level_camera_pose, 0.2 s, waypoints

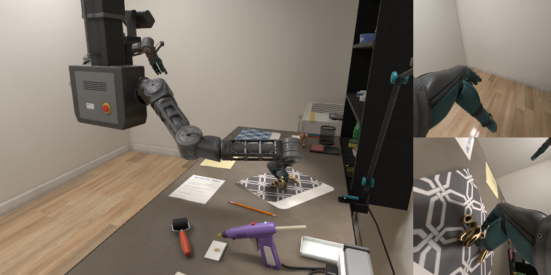R 304 492 1072, 46 83 33, -59 0 81, 9, tips 15 29 124, 15 62 125, 7 45 63, -10 43 56. L -274 128 1895, 48 85 20, 39 0 -92, 96, tips 15 12 123, 21 -106 124, 4 -106 125, -13 -107 122. Base. Camera 514, 0 29 96, 100 0 0
R576623518546583533441500581009t500500500i500500500m500500500r500500500 L431532724548585520539500408096t500500500i500500500m500500500r500500500 B500500500

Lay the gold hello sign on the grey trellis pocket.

R576625518546583533441501581000t500507498i501494498m500501500r500500501
